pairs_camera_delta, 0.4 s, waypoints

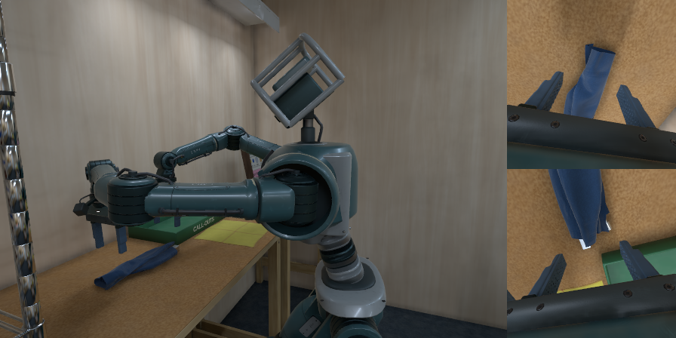R -297 179 1041, -1 99 11, -90 -5 44, 80. L -394 212 838, 4 98 18, -90 -5 44, 80. Base. Camera 434, -2 -99 -14

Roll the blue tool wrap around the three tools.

R: position x=-3 y=+10 z=+3 rotation rx=+0.5 ry=+16.4 rz=+1.9 grip=-17 | L: position x=+9 y=+21 z=-9 rotation rx=-0.6 ry=+0.0 rz=+0.3 grip=-26 | base forward=+0 left=+0 turn_left=+0.0
